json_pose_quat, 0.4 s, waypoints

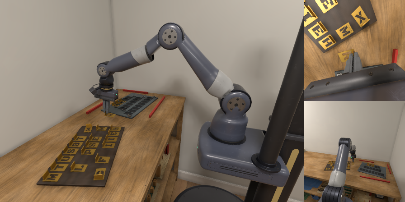R 659 44 78, 11 0 -99, 99 6 11, 2. Base. Camera 183 719 468, 29 -88 -39, -95 -32 1
{"arm": {"position": [0.659, 0.044, 0.078], "rotation": [0.040, 0.683, 0.728, 0.037], "gripper": 0.002}, "base": [0.000, 0.000, 0.000]}

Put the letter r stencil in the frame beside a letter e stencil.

{"arm": {"position": [0.690, -0.102, 0.078], "rotation": [0.056, 0.714, 0.696, 0.051], "gripper": 0.000}}
